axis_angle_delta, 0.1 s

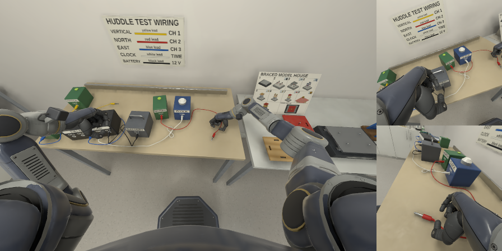R 547 -188 41, -33 19 -93, 50 87 0, 13, tips 17 28 106, 17 67 108, 6 43 74, -10 40 66, -21 39 60. L 373 298 308, 0 -34 -94, -100 0 0, 9, tips 18 -30 106, 18 -64 108, 6 -43 74, -10 -40 66, -22 -39 60. Base. Camera 107 -1 699, 58 -1 -81, -2 -100 0

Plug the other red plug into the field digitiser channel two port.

right position: -1.1 0.6 -1.3; rotation: 0.00 0.04 1.00 1.5; gripper: 1.3; thumb: 0.0 0.0 0.0; index: 0.0 0.0 0.0; middle: 0.0 0.0 -0.1; ring: 0.0 0.0 0.0; little: 0.0 0.0 -0.1
left position: 0.0 0.0 0.0; rotation: -0.97 0.22 -0.01 0.1; index: 0.0 0.0 0.0; middle: 0.0 0.0 0.0; ring: 0.0 0.0 0.0; little: 0.0 0.0 -0.1
base: 0.0 0.0 0.0
